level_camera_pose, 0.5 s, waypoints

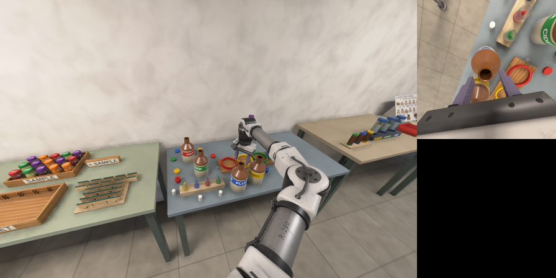R 187 523 592, 0 100 0, -80 0 61, 55. Base. Head -8 33. Camera 1486, 0 54 84, 100 0 0
R547631398500600500420500561055 B500500500 E500500

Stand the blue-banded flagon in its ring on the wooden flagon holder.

R547640398
